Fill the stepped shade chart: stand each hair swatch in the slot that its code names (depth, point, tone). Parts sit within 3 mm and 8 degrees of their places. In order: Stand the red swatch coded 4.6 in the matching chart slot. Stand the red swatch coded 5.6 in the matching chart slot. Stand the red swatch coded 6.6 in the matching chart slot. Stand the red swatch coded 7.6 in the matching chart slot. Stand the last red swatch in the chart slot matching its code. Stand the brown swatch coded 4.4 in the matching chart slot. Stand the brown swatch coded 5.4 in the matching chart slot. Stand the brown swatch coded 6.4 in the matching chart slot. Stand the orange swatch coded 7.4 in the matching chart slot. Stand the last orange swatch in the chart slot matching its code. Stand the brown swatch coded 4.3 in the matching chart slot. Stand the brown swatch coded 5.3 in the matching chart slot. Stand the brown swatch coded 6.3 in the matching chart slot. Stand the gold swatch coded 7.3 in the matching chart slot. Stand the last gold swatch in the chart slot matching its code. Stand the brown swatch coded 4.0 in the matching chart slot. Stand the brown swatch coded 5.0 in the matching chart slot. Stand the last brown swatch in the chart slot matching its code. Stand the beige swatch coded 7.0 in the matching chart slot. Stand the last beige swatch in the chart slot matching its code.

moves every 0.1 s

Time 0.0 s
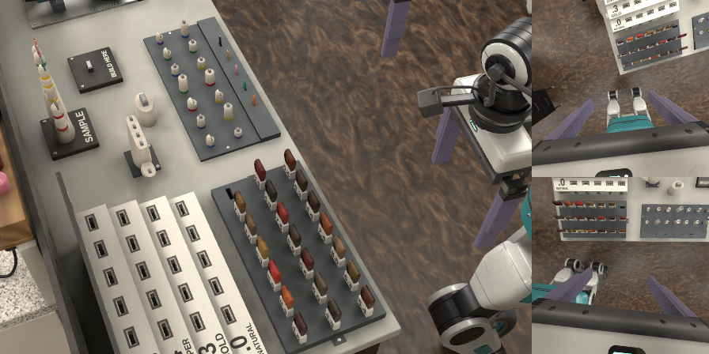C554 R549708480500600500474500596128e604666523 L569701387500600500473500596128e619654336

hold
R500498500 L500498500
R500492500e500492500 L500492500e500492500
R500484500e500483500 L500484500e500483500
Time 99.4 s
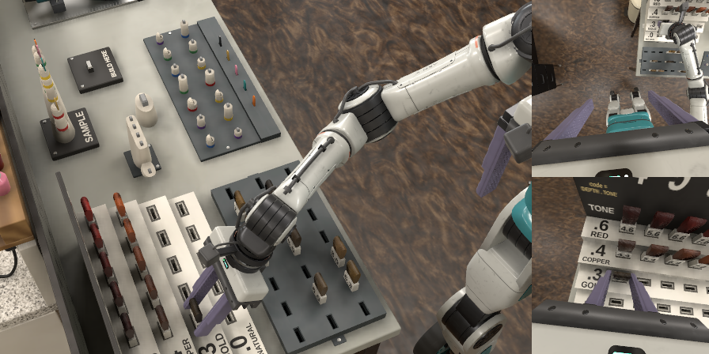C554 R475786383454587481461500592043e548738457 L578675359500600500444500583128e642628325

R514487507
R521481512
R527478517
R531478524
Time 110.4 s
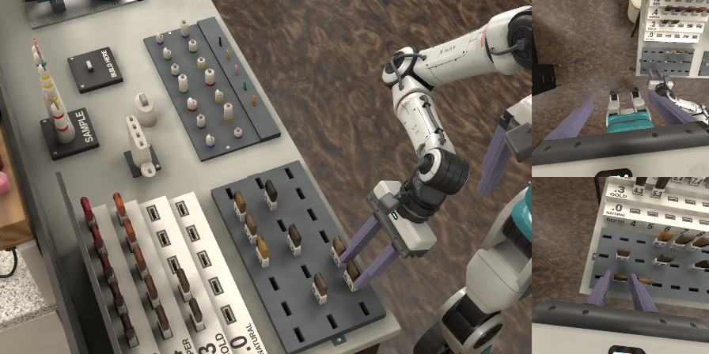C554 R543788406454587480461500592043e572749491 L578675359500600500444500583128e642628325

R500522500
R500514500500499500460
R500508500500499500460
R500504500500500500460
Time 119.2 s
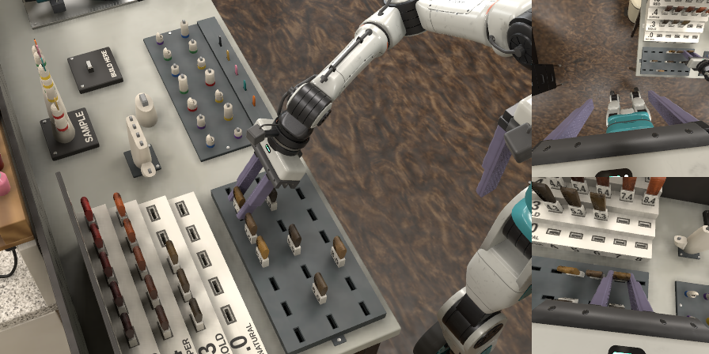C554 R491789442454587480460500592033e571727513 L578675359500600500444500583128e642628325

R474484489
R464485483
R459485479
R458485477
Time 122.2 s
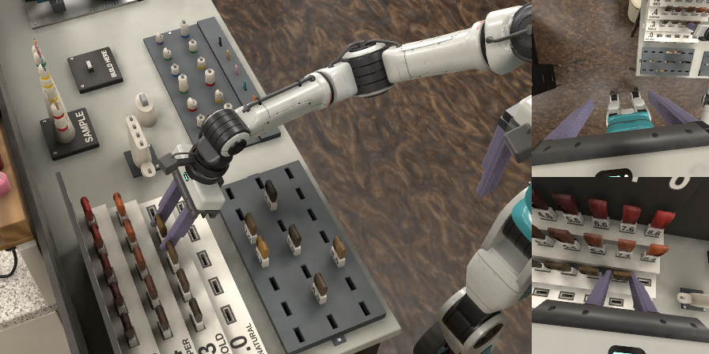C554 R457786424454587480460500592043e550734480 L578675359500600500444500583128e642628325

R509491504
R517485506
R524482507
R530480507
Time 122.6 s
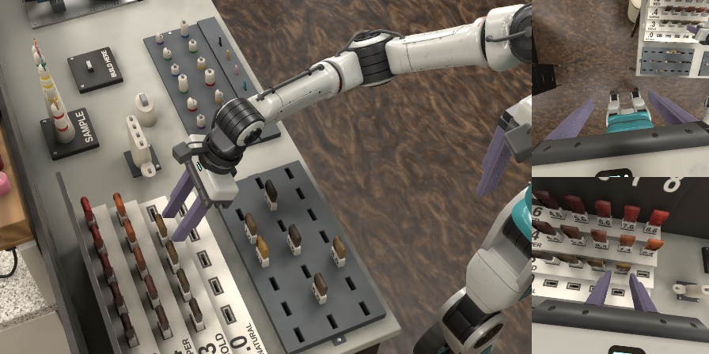C554 R464780426454586480460500592043e553733487 L578675359500600500444500583128e642628325

R536481504
R540485498
R541491491
R541497486
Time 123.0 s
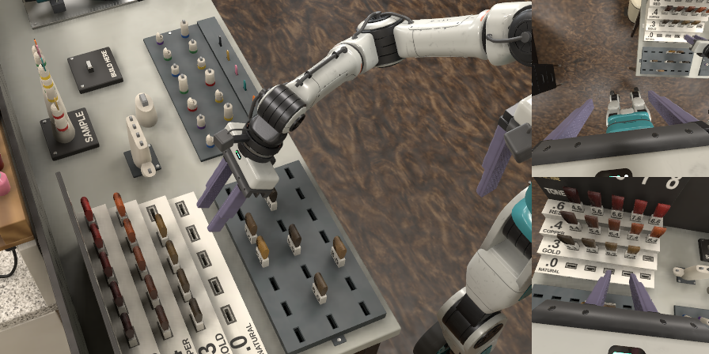C554 R481774426454586480460500592043e558731497 L578675359500600500444500583128e642628325

R541502484
R538506485
R532507487
R525507491
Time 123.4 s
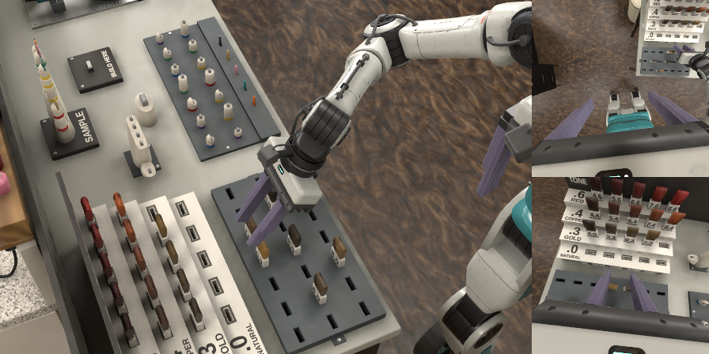C554 R498775419454586480460500592043e562735498 L578675359500600500444500583128e642628325

R517507495
R509505498
hold
hold
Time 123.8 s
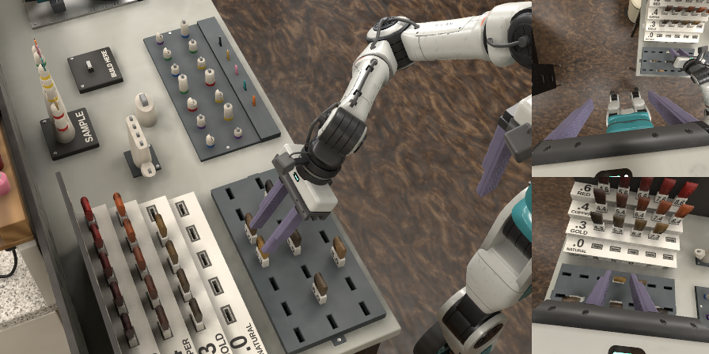C554 R503777418454587480460500592043e563736498 L578675359500600500444500583128e642628325

hold
R500512500
R500525500
R500530500
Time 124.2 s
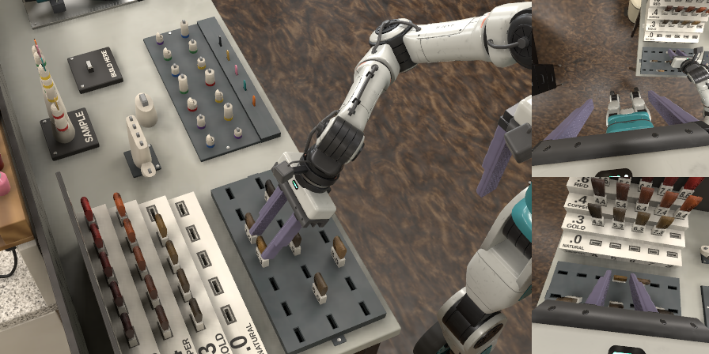C554 R503784418454587480460500592043e565737498 L578675359500600500444500583128e642628325

R500529500
R500523499
R500515500500500500460
R500507500500500500460
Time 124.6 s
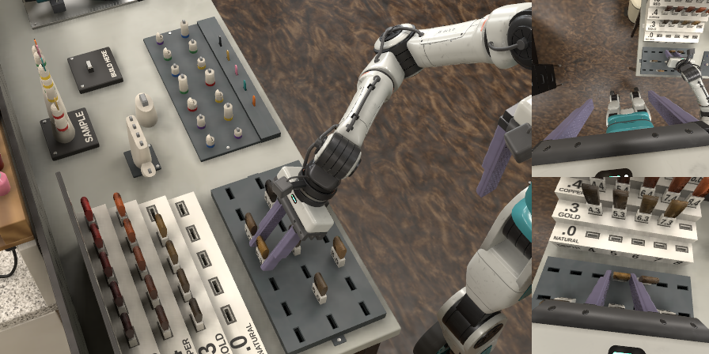C554 R502793418454587480460500592043e568740498 L578675359500600500444500583128e642628325

R500503500500500500460
hold
R500501500500500500490
R500501500500500500490
R500501500500500500490
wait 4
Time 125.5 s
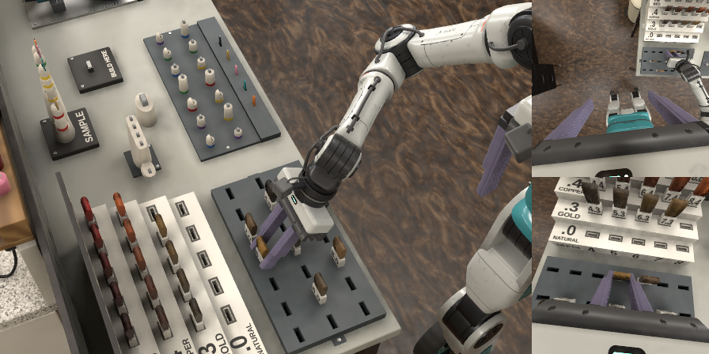C554 R503793418454587480460500592033e568741498 L578675359500600500444500583128e642628325

R500492500
R499482500
R495471498
R490464496
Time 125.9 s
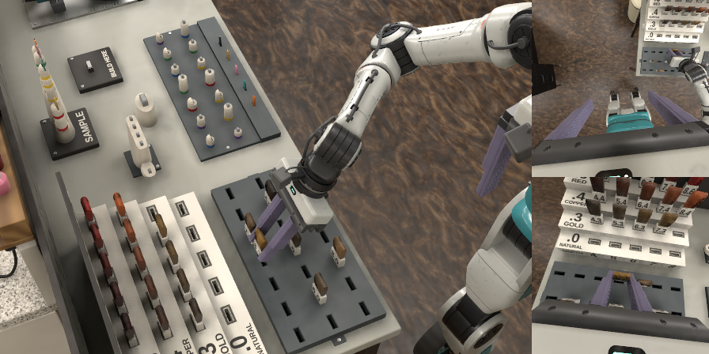C554 R501784417454587480460500592033e566739498 L578675359500600500444500583128e642628325

R484459495
R479458498
R472466510
R466478522
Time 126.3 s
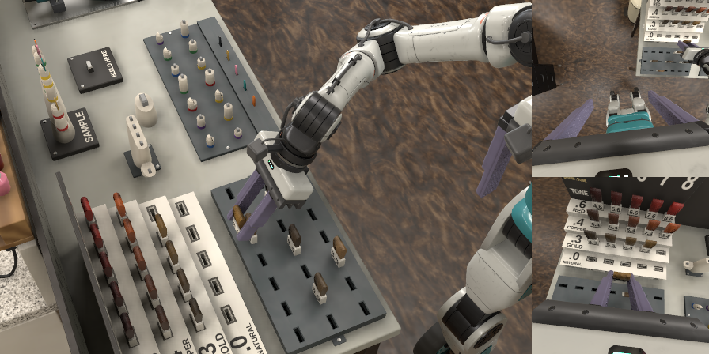C554 R490768420454587480460500592033e558734494 L578675359500600500444500583128e642628325

R463492531
R464503535
R464510534
R462514531
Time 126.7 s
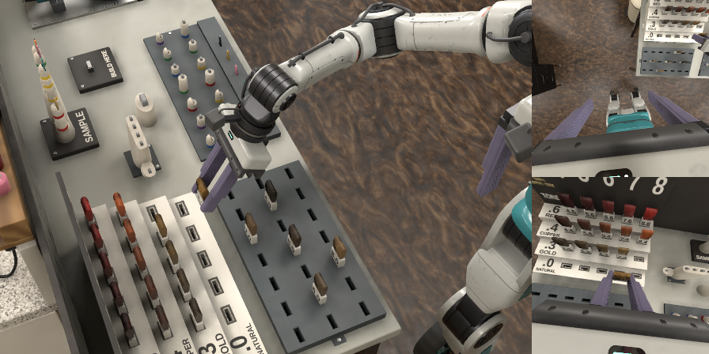C554 R474770434455587480460500592033e557729499 L578675359500600500444500583128e642628325

R459516523
R458518514
R461518505
R468515498
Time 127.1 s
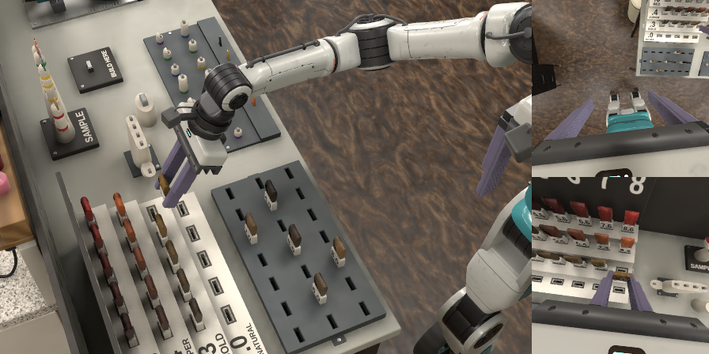C554 R456778440455587480460501592033e553729491 L578675359500600500444500583128e642628325

R477511495
R486507494
R494503495
R498500498
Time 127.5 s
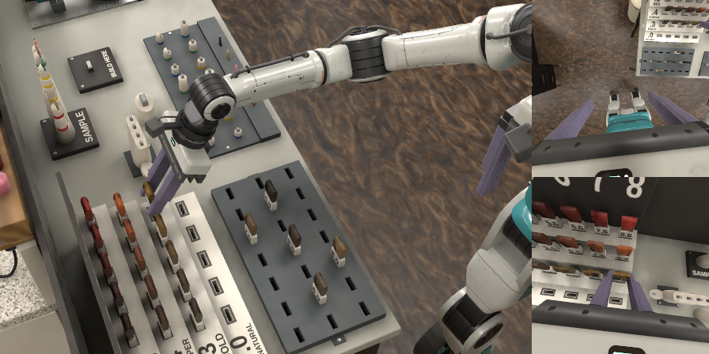C554 R451780438454587480460500592033e549730484 L578675359500600500444500583128e642628325

R500500499
hold
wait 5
R501505500
R501509500
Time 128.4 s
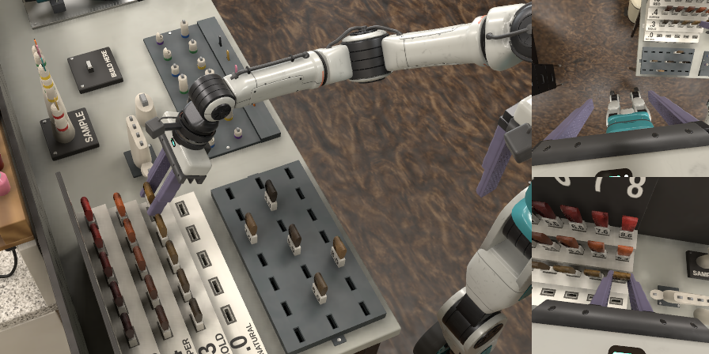C554 R451781438454587480460500592033e549730484 L578675359500600500444500583128e642628325

R500511500
R500510500
R500508500
R500505500
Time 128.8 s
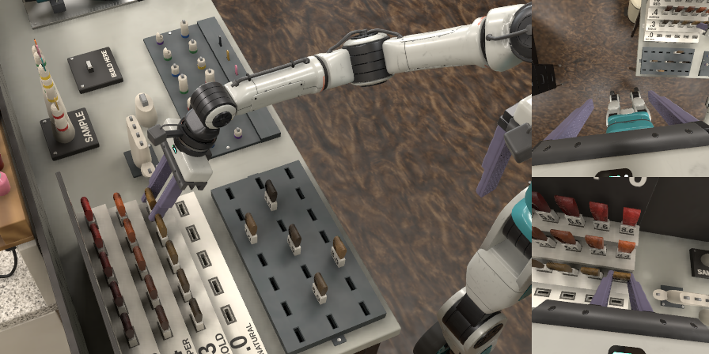C554 R451785438454586480460500592033e550731484 L578675359500600500444500583128e642628325

hold
hold
R500501500500500500510
hold
hold
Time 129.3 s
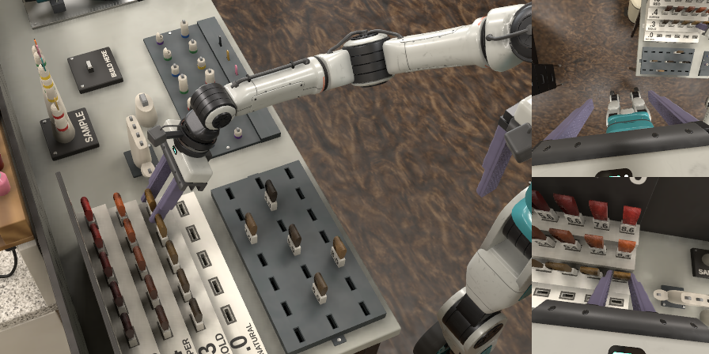C554 R451786438454587480460500592043e550731484 L578675359500600500444500583128e642628325

hold
R501499501
R508493503
R515488506
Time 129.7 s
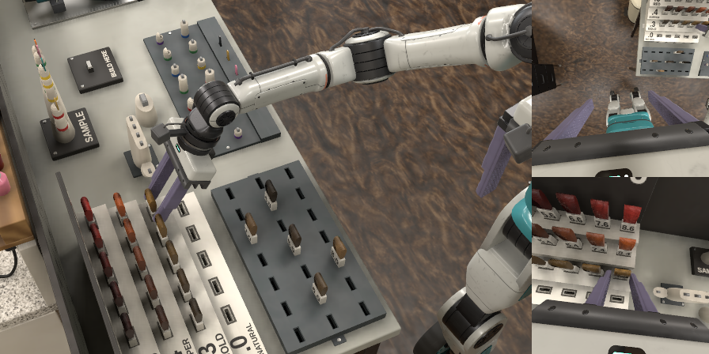C554 R454784439454587480460500592043e551731485 L578675359500600500444500583128e642628325

R525485508
R534485510
R541487510e520488540
R547490509e522483541
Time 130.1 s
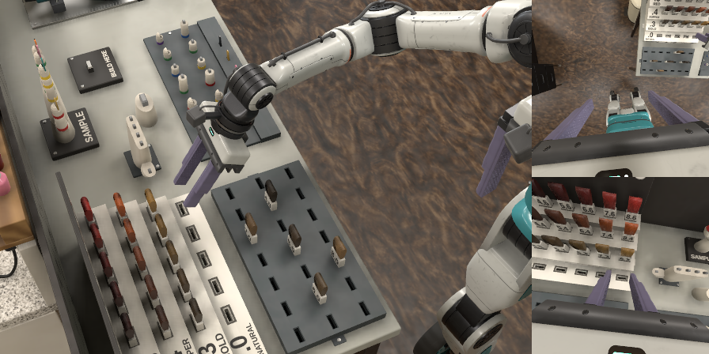C554 R470778443453586480460499592043e558729500 L578675359500600500444500583128e642628325

R549492509e524481538
R550494508
R550496507
R549499507e529492523
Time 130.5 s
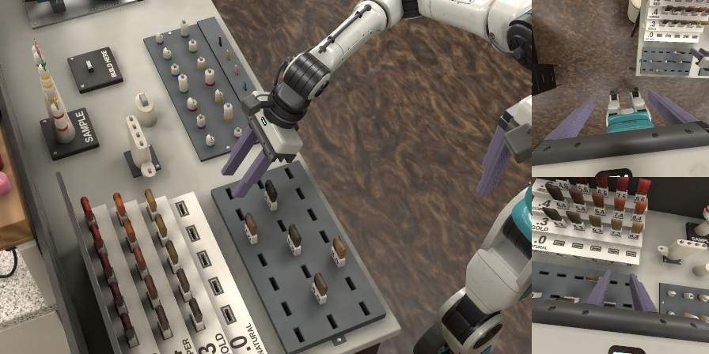C554 R492775446453586480460500592043e570720516 L578675359500600500444500583128e642628325

R543501506
R535503506
R524505505
R515505504
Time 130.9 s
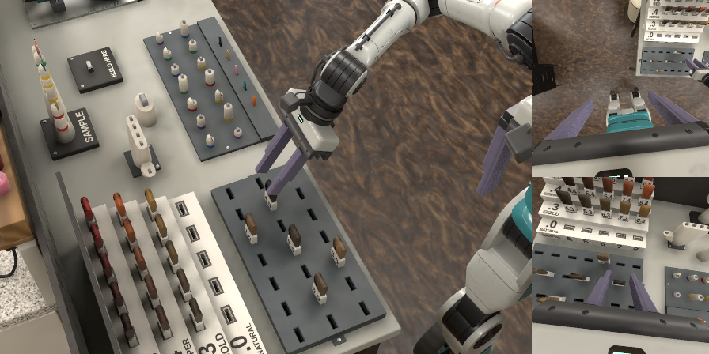C554 R506777449454586480460500592043e582723521 L578675359500600500444500583128e642628325

R507503502
hold
hold
R500512500
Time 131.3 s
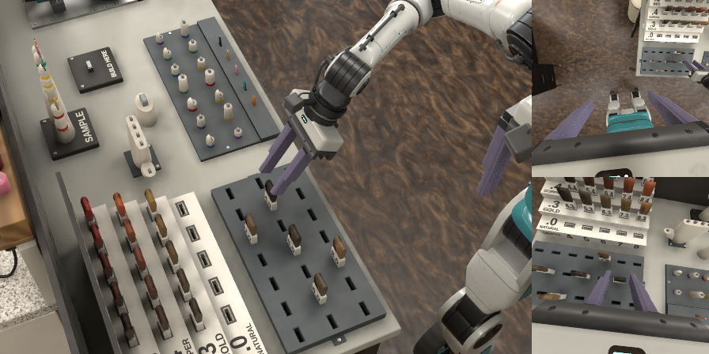C554 R507778449454586480460500592043e584724521 L578675359500600500444500583128e642628325

R500525500
R499530501
R500529501
R501523500
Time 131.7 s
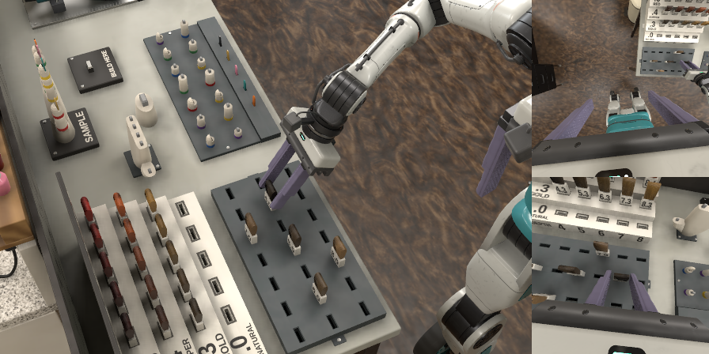C554 R507791449454587480460500592043e586727520 L578675359500600500444500583128e642628325

R500515500500500500460
R500508500500500500460
R500503500500500500460
R500501500500500500467
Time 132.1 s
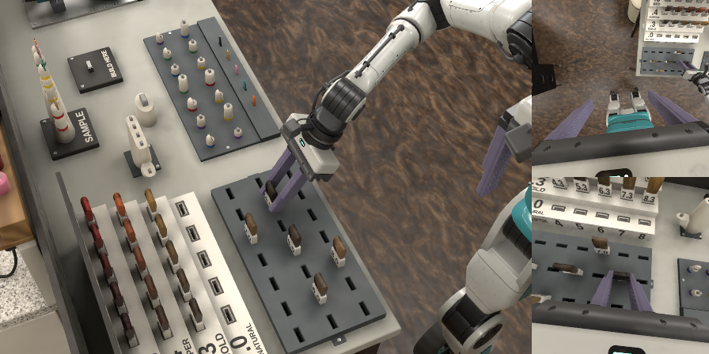C554 R507793449454586480460500592033e586729519 L578675359500600500444500583128e642628325

hold
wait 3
R500492500
R500482499
R500475493e490489502
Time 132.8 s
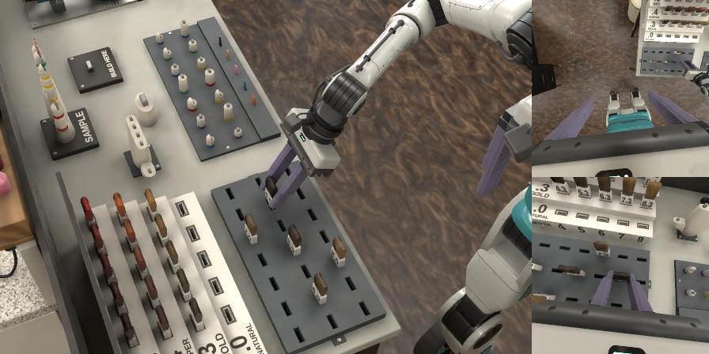C554 R507788448454587480460500592033e586728520 L578675359500600500444500583128e642628325

R501473484
R501478469
R502486456
R502491451
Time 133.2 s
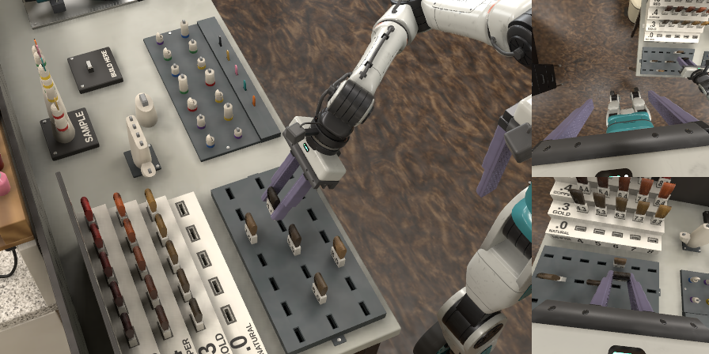C554 R507780433454587481461499592033e575727515 L578675359500600500444500583128e642628325

R502493450
R501493449
R498495449
R492498450
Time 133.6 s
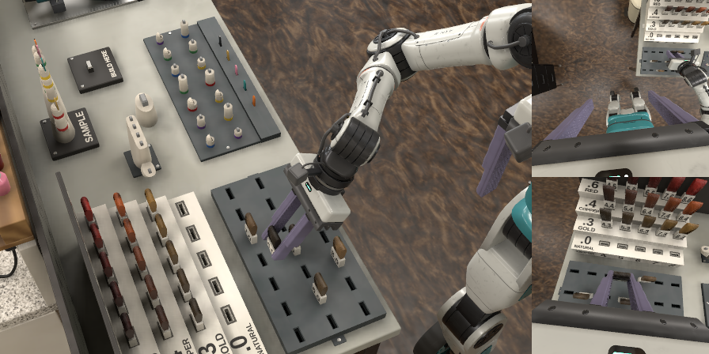C554 R507778411454587481460500592033e564740495 L578675359500600500444500583128e642627325

R485501452
R477506457
R471510463
R470511472
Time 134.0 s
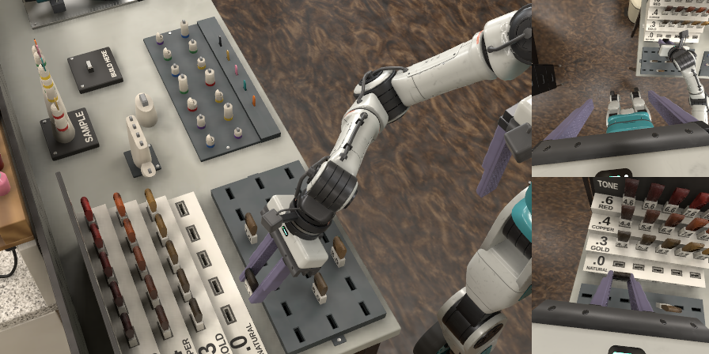C554 R496781393455587481460499592033e557744473 L578675359500600500444500583128e642627325

R472511482
R478509489
R485506494
R493503498
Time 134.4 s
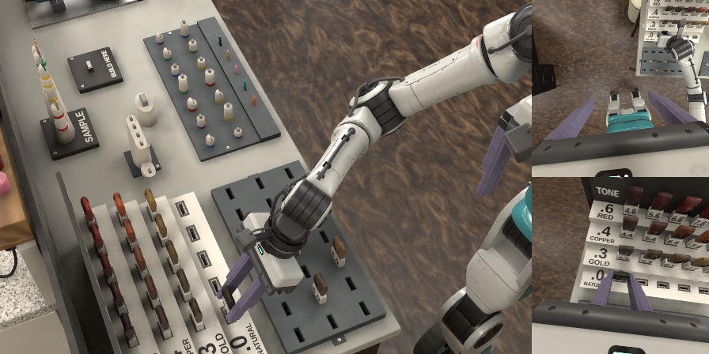C554 R488784388454587480460500592033e554744465 L578675359500600500444500583128e642628325

R498501501
hold
hold
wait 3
R499500501
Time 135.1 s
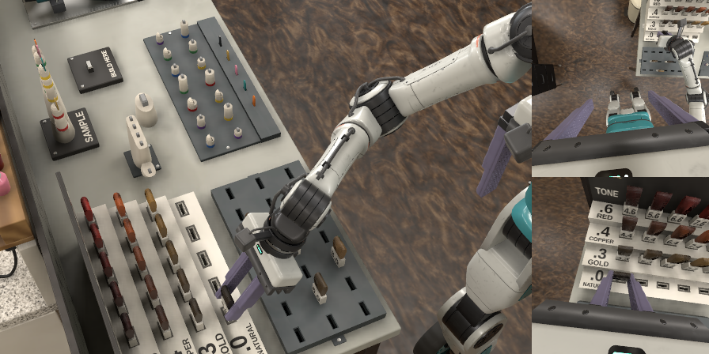C554 R488785388454587480460500592033e554744466 L578675359500600500444500583128e642628325

hold
hold
hold
R500505500
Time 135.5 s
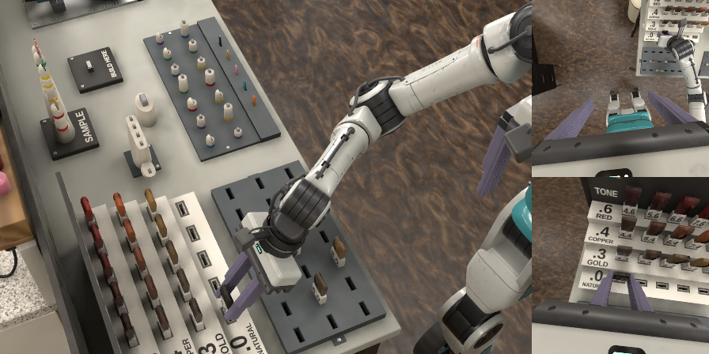C554 R488785389454587480460500592033e554744466 L578675359500600500444500583128e642628325

R500510500
R500511500
R500510500
R500508500
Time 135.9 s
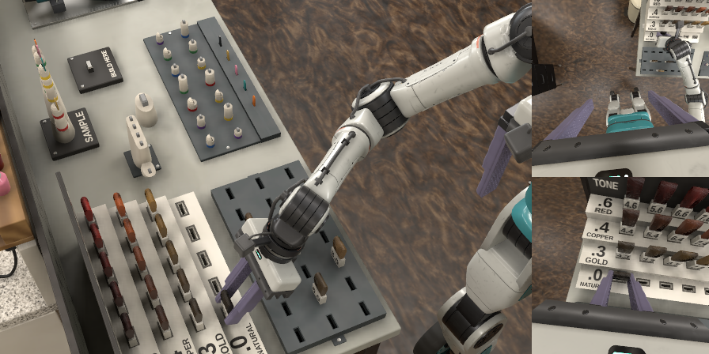C554 R488789388454587480460500592033e556745466 L578675359500600500444500583128e642628325

R500505500
hold
hold
R500501500500500500510
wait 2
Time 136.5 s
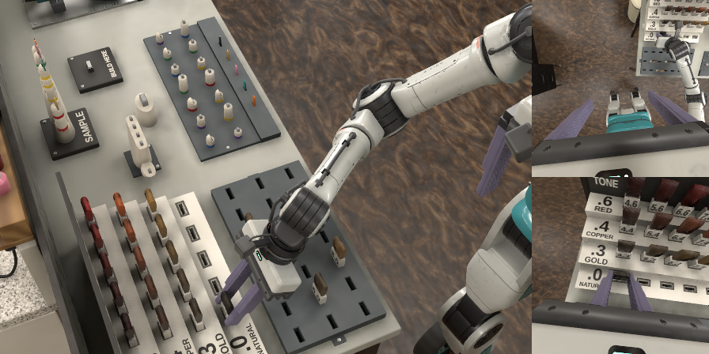C554 R488790388454586480460500592033e556745466 L578675359500600500444500583128e642628325

hold
hold
hold
R503496501
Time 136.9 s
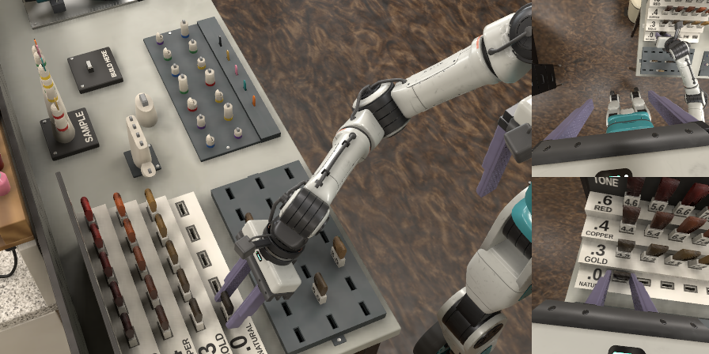C554 R488790389454586480460500592043e556745466 L578675359500600500444500583128e642628325

R509491504
R516486508
R522482512
R526479517
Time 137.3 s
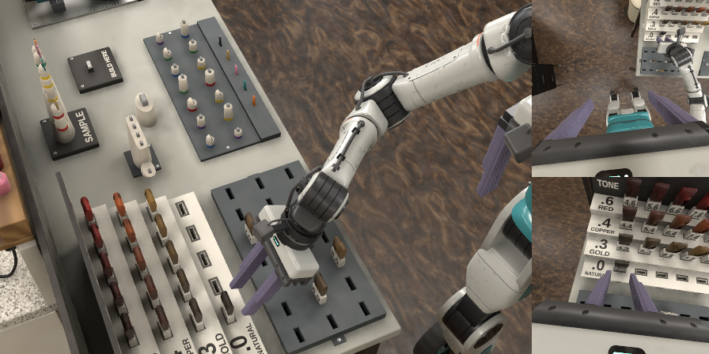C554 R496783393454586480460500592043e557745471 L578675359500600500444500583128e642628325

R528479523
R527482529
R525486534
R522491537
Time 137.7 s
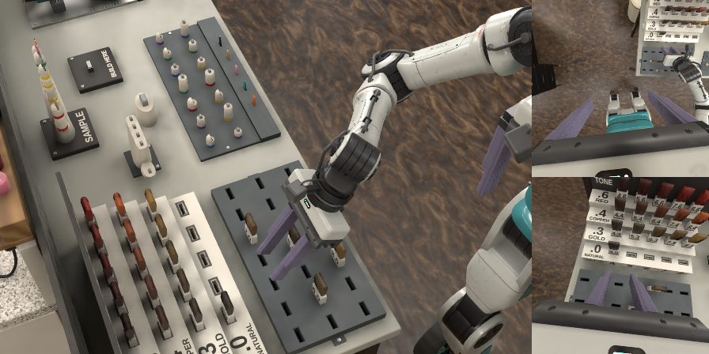C554 R508776406454586480460500592043e561744484 L578675359500600500444500583128e642628325

R520496539
R518500537
R516503532
R513505524e512484528
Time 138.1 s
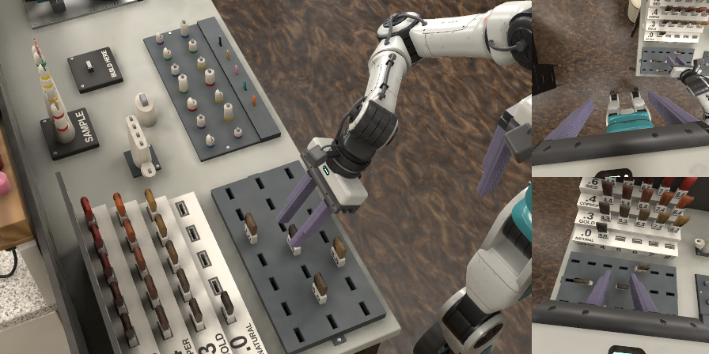C554 R515776421454586480460500592043e569737502 L578675359500600500444500583128e642628325

R509506515e507488518
R505504508
hold
hold
hold
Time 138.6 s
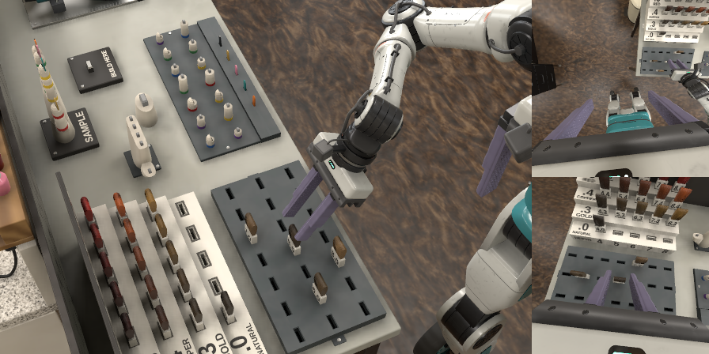C554 R517777424454586480460500592043e571734508 L578675359500600500444500583128e642628326

hold
R500513500
R500525500
R500530500
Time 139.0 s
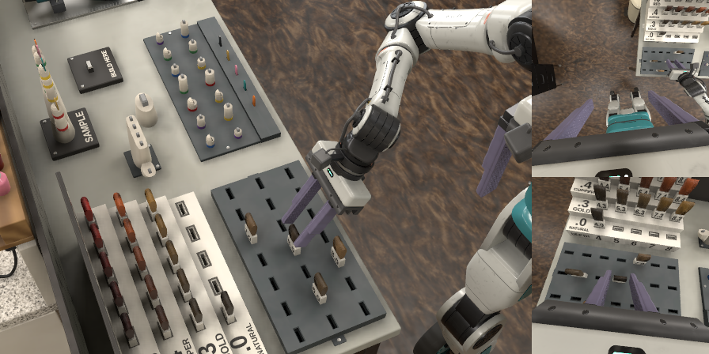C554 R517784424454587480460500592043e573735508 L578675359500600500444500583128e642628326

R500529500
R501523500
R501515500500500500460
R500508500500500500460
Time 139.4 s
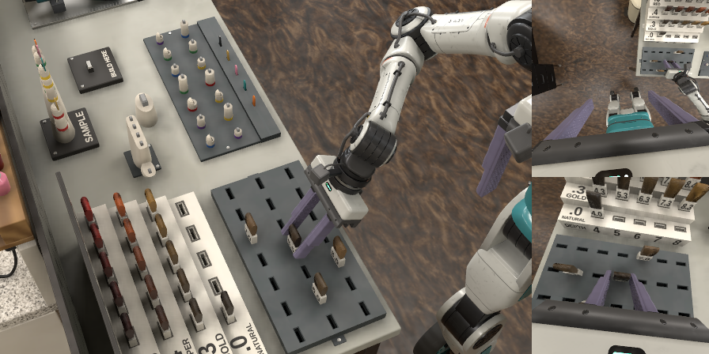C554 R517793424454587480460500592043e576738507 L578675359500600500444500583128e642628326

R500504500500500500460
R500501500500500500463
hold
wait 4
R500492501
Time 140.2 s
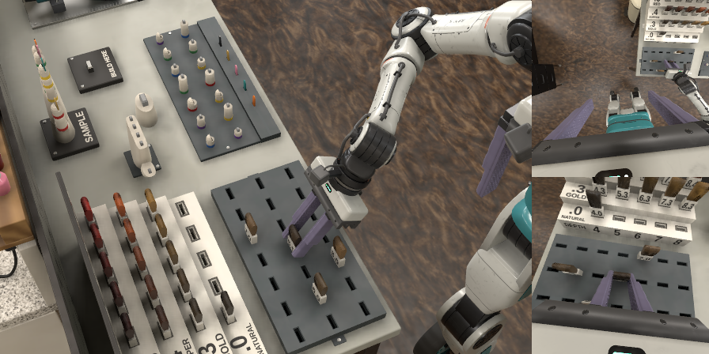C554 R517793424454587480460500592033e576739507 L578675359500600500444500583128e642628326

R498482499
R487479493
R474482486
R464487479
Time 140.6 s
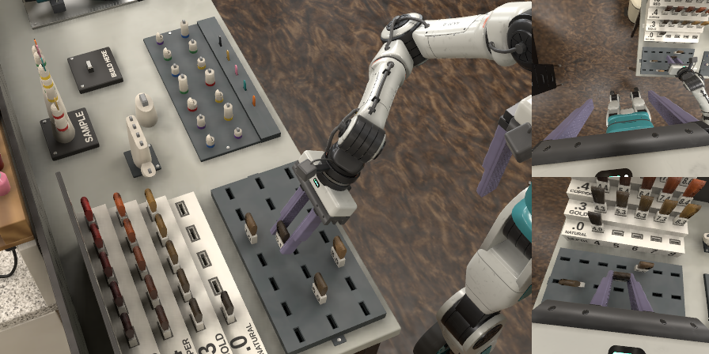C554 R509785420454587480460500592033e571739503 L578675359500600500444500583128e642628326

R458491474
R456494471
R457496472
R462499475
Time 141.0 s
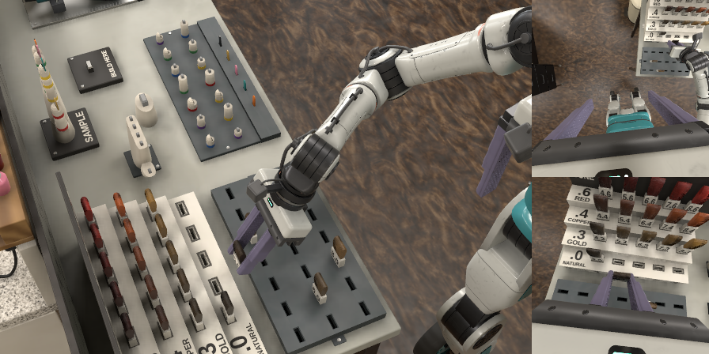C554 R490783408455587480460500592033e560742486 L578675359500600500444500583128e642628326

R469502480
R478504486
R487505492
R494503496
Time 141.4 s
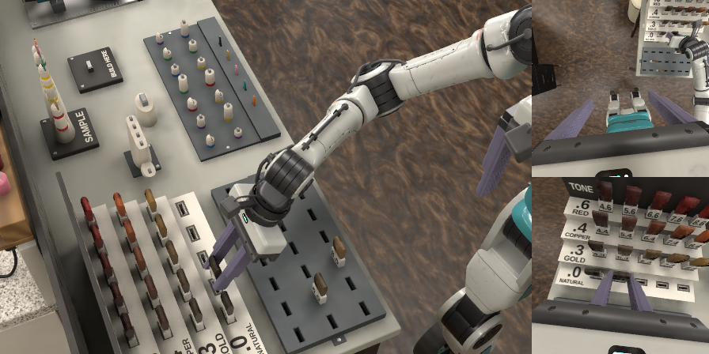C554 R482784402454587480460500592033e555742476 L578675359500600500444500583128e642628326

hold
hold
hold
R500505501
R500510500
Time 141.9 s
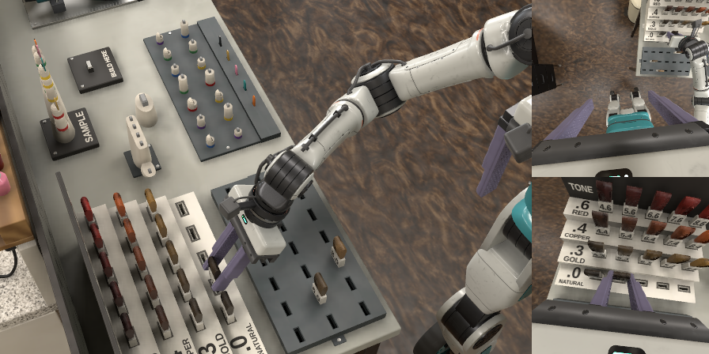C554 R482785402454586480460500592033e555743476 L578675359500600500444500583128e642628326

R500512500
R500511500
R500507500
R500504500
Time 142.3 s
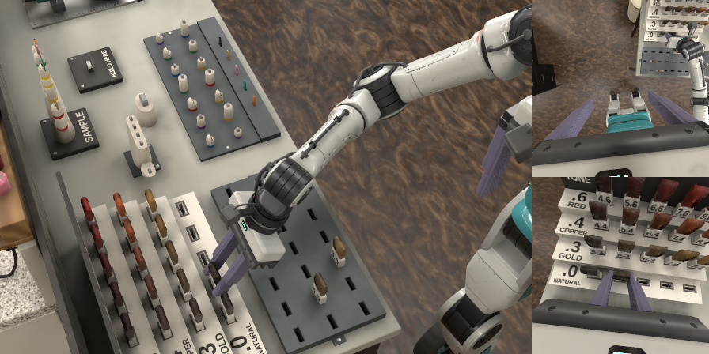C554 R482790402454586480460500592033e557744476 L578675359500600500444500583128e642628326

R500502500
hold
hold
R500501500500500500510
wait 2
